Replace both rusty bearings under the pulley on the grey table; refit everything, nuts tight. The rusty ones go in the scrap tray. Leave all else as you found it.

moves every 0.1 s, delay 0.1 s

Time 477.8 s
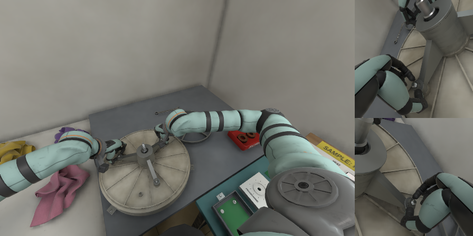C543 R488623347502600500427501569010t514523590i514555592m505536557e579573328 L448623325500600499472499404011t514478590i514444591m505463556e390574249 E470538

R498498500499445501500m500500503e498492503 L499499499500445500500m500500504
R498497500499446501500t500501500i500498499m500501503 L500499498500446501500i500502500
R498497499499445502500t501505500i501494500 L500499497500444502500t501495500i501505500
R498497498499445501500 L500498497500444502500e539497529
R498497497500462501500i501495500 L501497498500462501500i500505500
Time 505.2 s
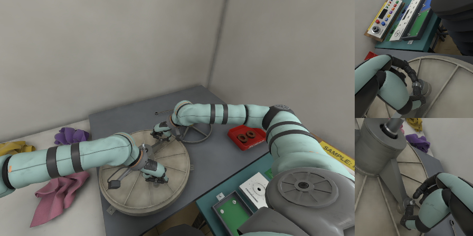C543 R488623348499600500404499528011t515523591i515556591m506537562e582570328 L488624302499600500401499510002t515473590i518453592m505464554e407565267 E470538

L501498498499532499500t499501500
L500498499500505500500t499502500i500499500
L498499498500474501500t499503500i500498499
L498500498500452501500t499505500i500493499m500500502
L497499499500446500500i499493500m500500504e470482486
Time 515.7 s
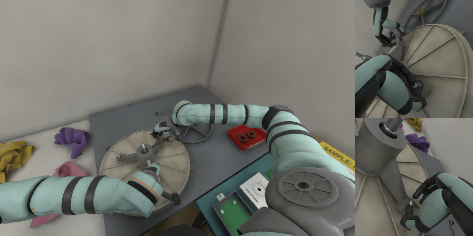C543 R488623347500600500404500528011t515523591i515556591m506537562e582570327 L487623302500600500502500400006t514475590i515451592m505463562e413576267 E470538

L500499498500558500500t501493497
L500499498500558499500t501493497i501507496m500500497
L501498499500554499500e491467503
L500498500501550499500i501509495m500500497
L500498500501550499500t501492497i502510495
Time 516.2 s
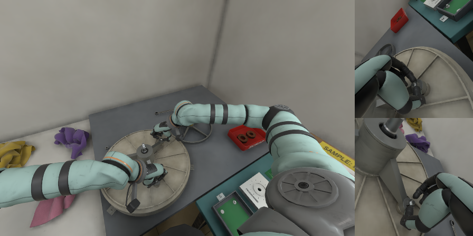C543 R488623347500600500404499528011t515523591i515556591m506537562e582570327 L488624301499600499416499445003t515473590i515451591m506463558e402564263 E470538

L501498500500551499500m500500498
L501498499499554499500t500496498i500504498m500500499
L501498499499557499500t500500499i499500500m500500501
L501498499500543498500t500501500i499498500
L501498498500519499500t500502500i499498500
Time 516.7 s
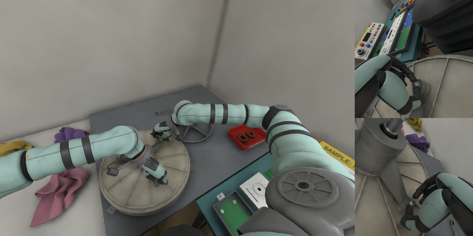C543 R488623347500600500404500528011t515523591i515556591m506537562e582570327 L488623302499600500409499541003t515473590i516451592m506463556e413566270 E470538

L499498498500489500500t499503500i499498499
L498499499500462501500t499504500i499497499
L498499499500448501500i500496500m500500501
L498498499501446500500t500501500m500500503
L499498499501448499500i500498501m500500504
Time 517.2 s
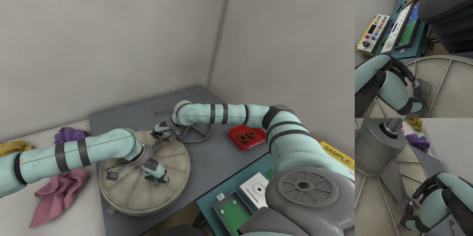C543 R488623347500600500404499528011t515523591i515556591m506537562e582570327 L488624302499600500401499510010t514478590i515447591m506463557e407565267 E470538

L500499497500452499500m500500504e489500492
L500499497500453499500t500499501e493534488
L499498500501448500500
L498498500501443500500t500499501i500503500m500500501e516530502
L498498500501441500500t500495500i500505500
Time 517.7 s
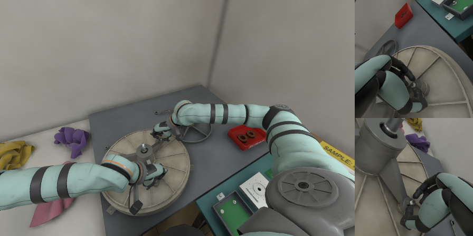C543 R488623347499600500404499528011t515523591i515556591m506537562e582570327 L487623301500600499435499424010t514477590i515445592m505463562e402568262 E470538

L499498499501443501500i500505500
L500498499501464501500i500505500
L500498499501487501500i500500499
Lt501500499i501503498
Lt501496497i501506496m500500498
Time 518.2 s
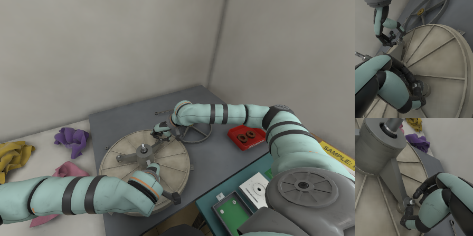C543 R488623347499600500404499528011t515523591i515556591m506537562e581570327 L487623302501600500507500400004t514473591i515450592m506464562e413576267 E470538

Lt501493496i502509496m500500497
hold
L500499499500511500500t500496499i501505499m500500497
L501499499500534500500i500504499
L500500499500552500500m500500497
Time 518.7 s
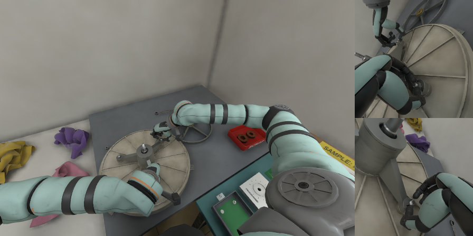C543 R488623347499600500404499528011t515523591i515556591m506537562e582570327 L487623302500600500500500400003t514473590i516452591m506463559e413576267 E470538

L500500499500559500500t501495498i500505498
L500499499500558500500t501494497i501506497m500500497
L500499499500553499500i501507496e494465505
L500498500500550499500t501493497i502508496m500500498e503477508
L500498500500551499500i502509495m500499498
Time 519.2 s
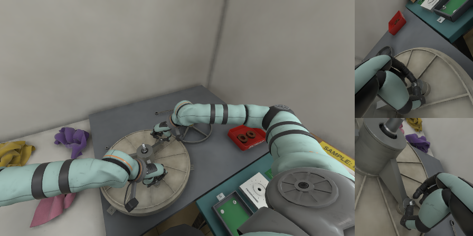C543 R488623347500600500404499528011t515523591i515556591m506537562e582570327 L488624302499600499414498449003t514473590i515451592m506463555e402563263 E470538

L501498499500554498500t500494497i501507496
L501498499500556498500t500498499i500503499m500500501
L501498498500555499500t500501500i500499500
L501498499500537499500i500498500
L501498499500511499500t500502500i500498500
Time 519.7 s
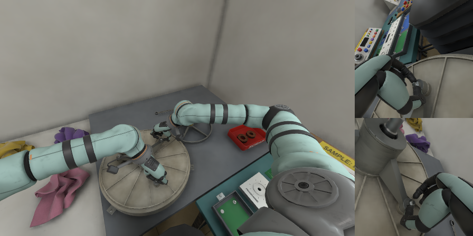C543 R488623347500600500404500528011t515523591i515556591m506537562e582570327 L488623302500600500411500546004t515473590i515451592m506463554e413567270 E470538

L499499498500480501500t499503500i499497500
L498499499500455501500t499504500i499496500
L498499499500446500500i499496500m500500501
L498499499500446500500t500501500m500501504
L499498499501449500500m500500505e485479494
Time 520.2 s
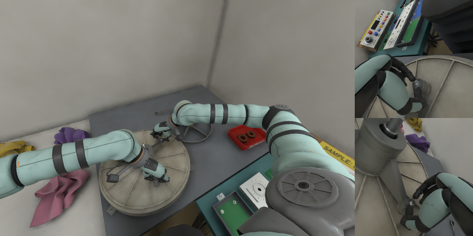C543 R488623347500600500404499528011t515523591i515556591m506537562e582570327 L488624302499600500400499504011t514478590i515446592m506463555e406565266 E470538

L500498498500452499500m500500505e490506491
L500498498500452499500m500500504e496527491
L499498499501447500500
L498498499501442500500t500497501i500504500
L498498499501441500500t500496501i500505500
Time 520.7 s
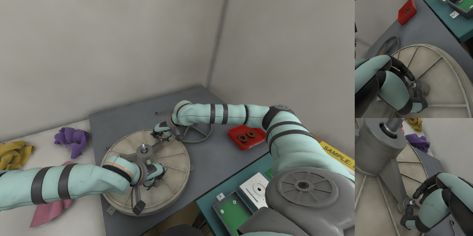C543 R488623347500600500404499528011t515523591i515556591m506537562e582570327 L487624302500600499440499420011t514478590i514444592m506464562e403568263 E470538

L499498500502449501500t500496500i501505500
L500498500501471502500t500497500i501505500
Lt500498500i501505500
Lt500503500i500505500
L499499498501507500500t500499498i500502498
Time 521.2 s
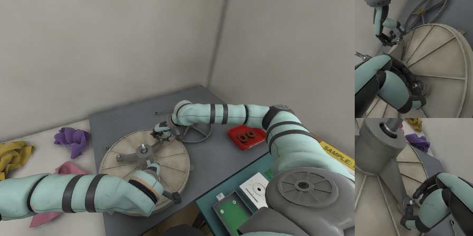C543 R488623347499600500404499528011t515523591i515556591m506537562e581570327 L487623302500600500506500400004t514474591i515451592m506464562e414574268 E470538

L500500498500529500500t501495497i501505496m500500498
L500500498499550500500t501491496i502508494m500500497
L500499499500558500500
L500499499500558499500t501492497i502510495m500500497
L501498498500554499500e492465503
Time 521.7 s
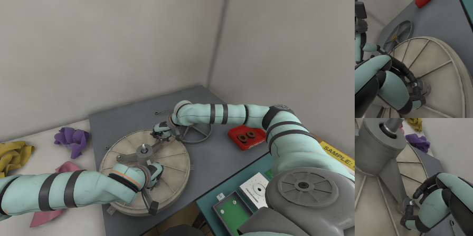C543 R488623347500600500404499528011t515523591i515556591m506537562e582570327 L487624302499600499446499416003t515473590i516451591m506464559e404570263 E470538

L500498499501549499500m500500497
L500498500501549499500e507497506
L500498500500552499500m500500498
L500498499500556499500t500496499i500505498m500500499
L501498499500558498500t499500500i500500499m500500501
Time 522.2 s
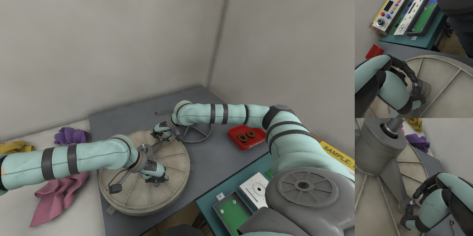C543 R488623347499600500404499528011t515523591i515556591m506537562e582570327 L488623302499600500400499499002t515473590i517452592m506464556e405563266 E470538

L501498499500543498500t500501500i500499500
L501498499500519499500t500502500i500498500
L500498498500505500500t500503500i500498500
Lt499504500i500497500
Lt500504500i500495500m500500501
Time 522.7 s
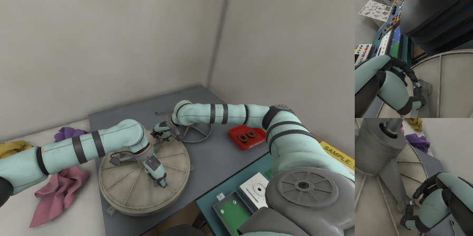C543 R488623347499600500404499528011t515523591i515556591m506537562e582570327 L488623301501600500418501557005t514475590i517449592m506464557e416567271 E470538

L500499499t500501500i499496500m500500503
L500499499500495500500i498497499m500500504
L499499499500488500500m500500504
L499499499500480500500i498499500
L499499498500472500500i499500500
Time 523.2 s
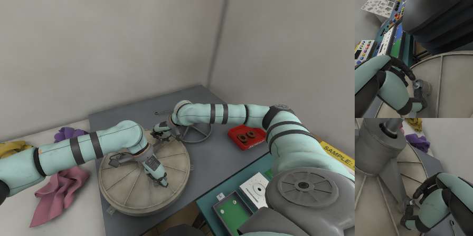C543 R488623347499600500404499528011t515523591i515556591m506537562e582570327 L488623302500600500413500549010t514477590i516444591m506464560e414567270 E470538

L499498498500465500500
L498498499500459500500m500500501
L498499499501455500500
L499499498500455500500
L500499497500455500500e493505494
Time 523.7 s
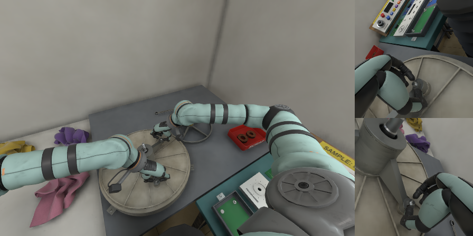C543 R488623347499600500404499528011t515523591i515556591m506537562e582570327 L488623302499600500402499481010t514477590i515444591m506464562e403560265 E470538

L500499498500452500500
L499498500501450499500
L499497501502452500500
L499498501501456500500
L499498500501463500500
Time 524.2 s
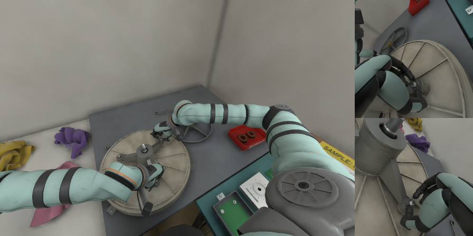C543 R488623347500600500404500528011t515523591i515556591m506537562e582570327 L487623301500600499453500412010t514477590i515444591m506464562e405568264 E470538

L499498500501471501500
L499499499500478501500
L499499499500485501500t500496500i500505500
L499499499500493501500
Lt500496500i500505500
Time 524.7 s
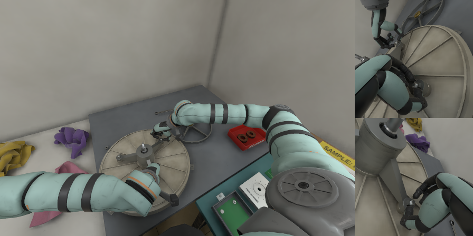C543 R488623347500600500404499528011t515523591i515556591m506537562e582570327 L487623302500600500502500400009t514476590i515445591m506464562e413572268 E470538

Li500505500
Lt500503500i500505500
Li501505500
Lt501495498i501506497m500500499
Lt502486494i503512492m500500498
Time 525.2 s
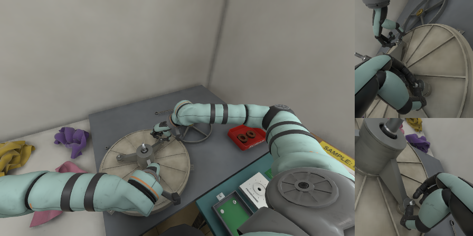C543 R488623347499600500404499528011t515523591i515556591m506537562e582570327 L487623302500600500504500400005t514475590i515452592m506464562e414572269 E470538

Lt503480489i504517486m500500497
Lm500500497
Lt503479488i505519485m500500497
Lm500500497
L500499499500507500500
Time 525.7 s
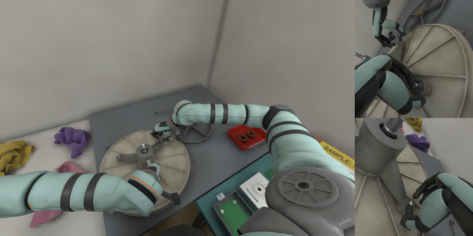C543 R488623347500600500404499528011t515523591i515556591m506537562e582570327 L487623302500600500504500400003t515473590i515452592m506464559e414572269 E470538

L500499499500523500500m500500497
L501499499500534500500
L501499499501537500500
L501499499501536500500i505520484m500499498
L501499499500535500500
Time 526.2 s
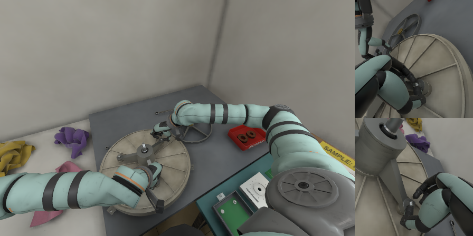C543 R488623347500600500404500528011t515523591i515556591m506537562e582570327 L488623302500600500461500408003t515473590i515452592m506464555e406570265 E470538

L501499499500534500500
L501499498500532499500
L501499498500530499500
L501499499501528500500
L501499499501525500500
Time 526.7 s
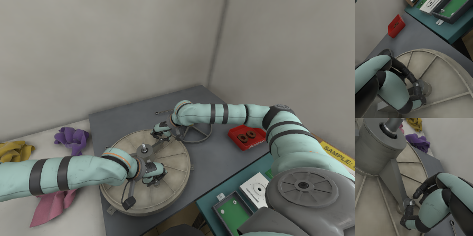C543 R488623347500600500404500528011t515523591i515556591m506537562e582570327 L488623302500600499414500449003t515473590i515452592m506463553e402561264 E470538

L501499499501523500500
L501499498501521500500
L501499498501517500500
L500499498500512500500t499488494i503512492
Lt498499499i500501499
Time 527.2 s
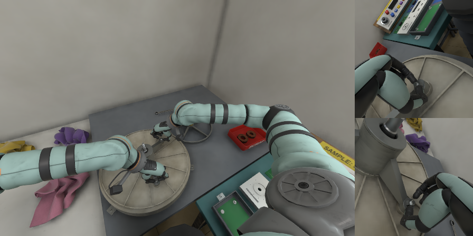C543 R488623347500600500404500528011t515523591i515556591m506537562e582570327 L488623302501600500401501487004t518473591i515452593m506463553e404561265 E470538

Lt498501500i500499500
Lt499502500i500498500
L500500498501501500500t500502500i500498500
Lt500503500i500497500
Lt498505500i499493499m500501503
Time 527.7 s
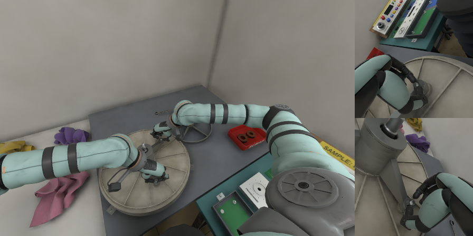C543 R488623347499600500404499528011t515523591i515556591m506537562e582570327 L488623302501600500400501492006t517475591i515450593m506463553e404562266 E470538

L499498499t497503500i499494499m500500505
Lt498500500i500497499m500500505
L500498499500496500500m500500505
L500498498500489500500t499499500m499500504
L499499498500481501500
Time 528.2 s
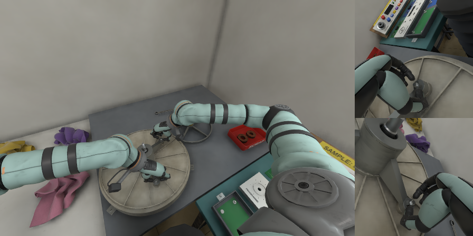C543 R488623347499600500404499528011t515523591i515556591m506537562e582570327 L488623302501600500401501490012t515478591i515444592m506463559e404561265 E470538

L498499498500473501500m500500502
L498499498500469500500
L499499498500468499500
L500498499500471499500
L500498500500477500500
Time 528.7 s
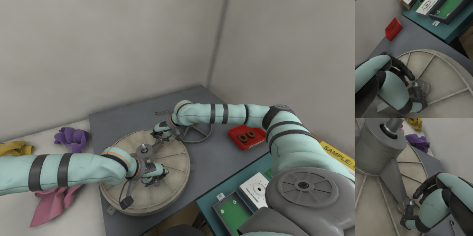C543 R488623347499600500404499528011t515523591i515556591m506537562e582570327 L487623302500600500418500443011t514477591i515444592m505463562e402558265 E470538

L500499499500484500500t500495500i500505500
hold
Li500505500
Lt500502500i501505500
Li500505500
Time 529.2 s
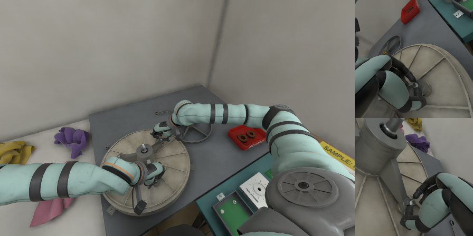C543 R488623347499600500404499528011t515523591i515556591m506537562e582570327 L487623302500600500434500425006t514474591i515448592m506463562e402562264 E470538

Li500505500
Lt501494497i501505497m500500499
Lt502486493i503511492m500500497
Lt503480489i504516487
L499498498t502484492i503515489m500500497
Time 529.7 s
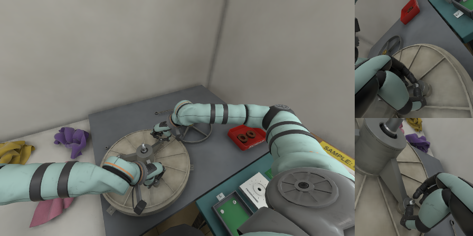C543 R488623347499600500404499528011t515523591i515556591m506537562e582570327 L487623302500600500434500425004t514474590i515452592m506463561e402562264 E470538

Lt502485492m500500497
Lt502483491i504517488
L500499498500506500500t501487493i502514490m500500497
L500499498500519500500t501491495i502510493
L500499498500528500500i502511493m500500497
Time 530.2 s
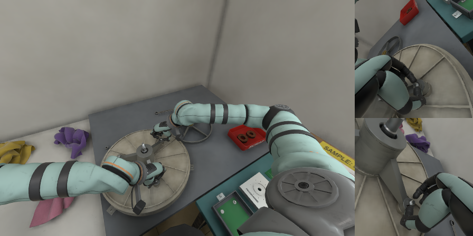C543 R488623347499600500404499528011t515523591i515556591m506537562e582570327 L487623302500600500431500428004t515473590i516452592m506463557e402561264 E470538

L500499498500529500500t500489494i500512491e503483504
L500499498501528500500t501487494i498513491m500500498
L499499499501528500500t501485492i499515489m500499498
L499499500500526500500t502483490i502517487
L499499500500525499500t502482489i504518486
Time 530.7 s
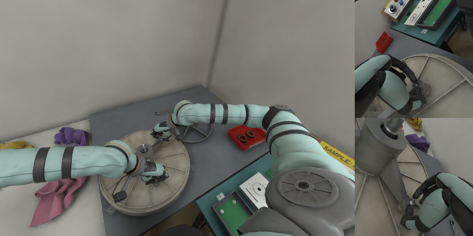C543 R488623347499600500404499528011t515523591i515556591m506537562e582570328 L488623302500600500404500473004t515473590i516451592m506463553e404554267 E470538

L499499500500523499500i504518486
L499499500500521500500
L500499499500518500500
L500499499500515500500
L499499499501510500500t498490495i503511493
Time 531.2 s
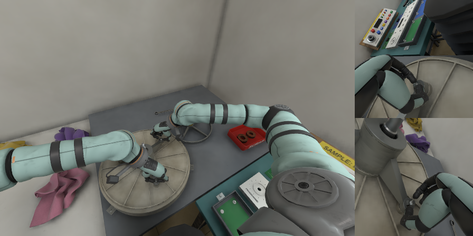C543 R488623347499600500404499528011t515523591i515556591m506537562e582570327 L488623302500600500401500514004t520473590i515451592m506462552e407561268 E470538

Lt499499500i500501500
L499499499500501500500t499501500i500499500
Lt499502500i500498500
Lt499503500i500497500
Lt500504500i500497500
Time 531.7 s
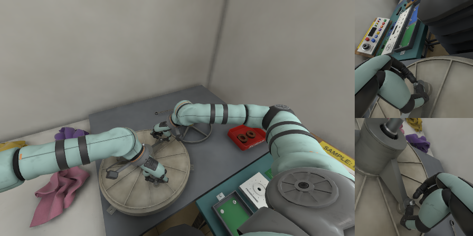C543 R488623347500600500404499528011t515523591i515556591m506537562e582570327 L488623302500600500403500523005t520474590i515450592m506462552e409562268 E470538

Lt498504500i499494500m500501503
Lt496502500m500502506
Lm500502506
L500494499i500499500m500500505
L500484499t498499501m500499504
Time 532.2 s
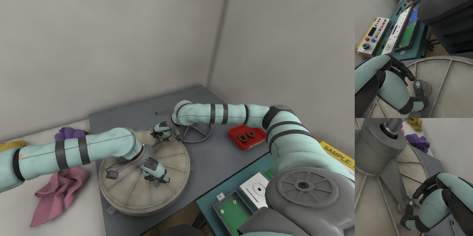C543 R488623347499600500404499528011t515523591i515556591m506537562e582570327 L488623302500600500403500523011t516478590i514444592m506464558e409562268 E470538

L498475498500499500500m500499503
L496471498500497500500t499500500
L491475498500491500500
L483483497500481500500
L474489497500471500500m500500501e473476480
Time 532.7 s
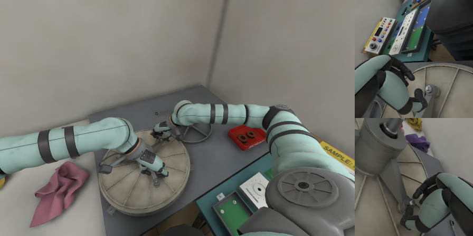C543 R488623347499600500404499528011t515523591i515556591m506537562e582570327 L486612302500600500401500516011t515477591i514444592m506463562e405554267 E470538

L467494496500462500500
L462496496500457500500
L459496496500454500500e476470470
L460496499500452500500
L463497505500451500500
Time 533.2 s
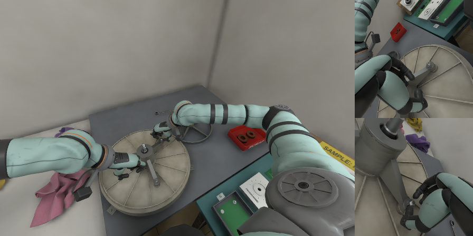C543 R488623347499600500404499528011t515523591i515556591m506537562e582570327 L467609301499600500416500446011t515478590i514444592m506463563e390538253 E470538

L467498517500451500500
L474499530500452500500
L480501538500455501500
L486502540501461501500
L492505535501470501500
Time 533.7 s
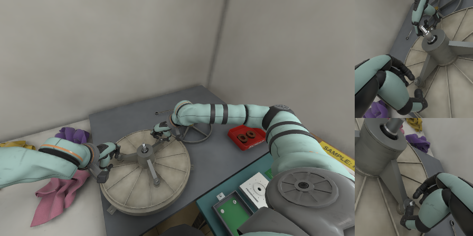C543 R488623348500600500404500528011t515523591i515556591m506537562e582570328 L451608313501600499491499400011t515478590i514444592m506463563e389540252 E470538

L495512525501479501500
L496518514501487501500
L498521505
L500517500
L500507499
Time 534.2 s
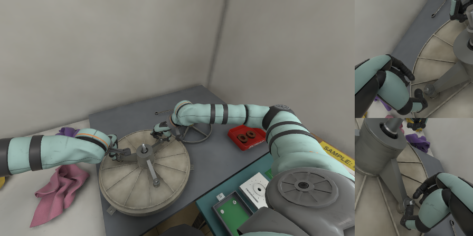C543 R488623347500600500404499528011t515523591i515556591m506537562e582570327 L448617325500600500526500403011t515478590i514444592m506463563e396546260 E470538

L500501499500500500500
hold
hold
Le500507500
Le495526495
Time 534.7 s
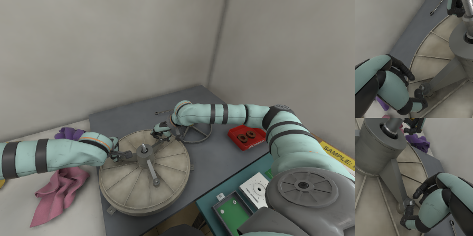C543 R488623347499600500404499528011t515523591i515556591m506537562e582570327 L448619325500600500526500403011t515478590i514444592m506463563e397548261 E470538

L500499498e492542490
Le496550489
Le501552488
L499499499e507552488
Le512551488
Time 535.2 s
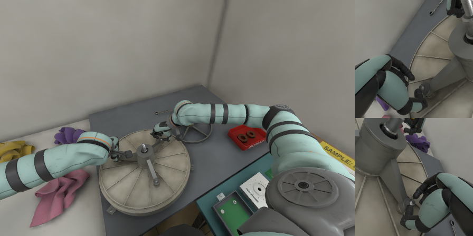C543 R488623347500600500404499528011t515523591i515556591m506537562e582570327 L448619325500600500526500403011t515478590i514444592m506463563e395569256 E470538

Le516547488
Le512529493
hold
hold
hold
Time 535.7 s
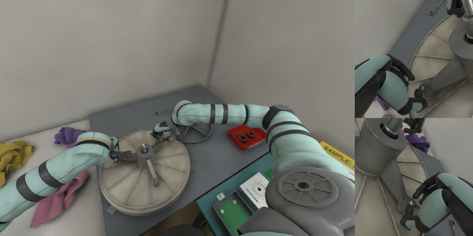C543 R488623347499600500404499528011t515523591i515556591m506537562e582570327 L448619325500600500526500403011t515478590i514444592m506463563e400587251 E470538

R500498499500499500500 L500503499
L500507498
R500499498 L500508498
R499499498t500503500i500497500 L499507499t500497500i500503500
R499499499500499500500t500505500i500495500 L499504499t500495500i500505500
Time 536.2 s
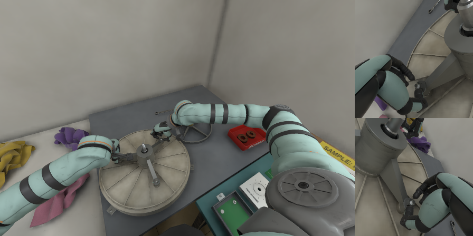C543 R488623347499600500404499527011t515523591i515556591m506537562e582570327 L448622325500600500526500403011t515477590i514444592m506463563e400588250 E470538

R500498499 Li501505500
Ri501495500 Li501506500
Rt500497500i501495500 Lt500503500i501505500
Ri501495500 Li501505500
Rt500502498i500497498 L500499499t500499499i500504498
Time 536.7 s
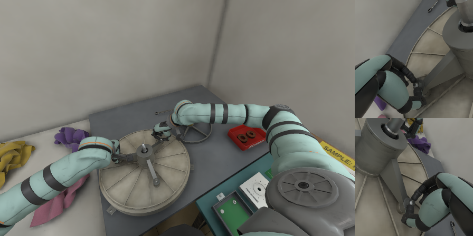C543 R488623347499600500404499526005t515526591i515549592m506537562e582570327 L448623325500600500526500403005t514475591i516451592m506463563e400589250 E470538

Rt501512494i502490493m500500498 Lt501489495i502510493m500500498
Rt502519490i503485488m500500497 Lt502481491i503516488m500500497
Rt502519489i503483487 Lt502481489i503517487
Rt503520488i503481486m500500497 Lt503480488i502519486m500500497
hold
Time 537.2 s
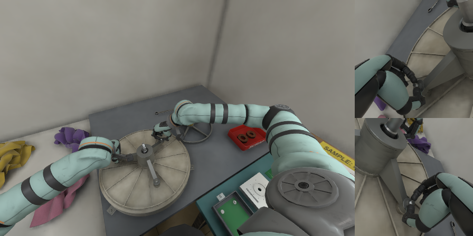C543 R488623347499600500404499526003t514527590i516548591m506537559e582570327 L448623325500600500526500403003t514473590i516452592m506463560e400589250 E470538

R500499498500503500500m500500497 L500498498500503500500t504480488i504520485m500500497
R500499498500517500500 L500499498500517500500
R501499498501531499500 L500499499500531500500
R501499498501536499500m500500498 L500499499500536500500m500500497
R500499498500536501500 L501499499501536500500
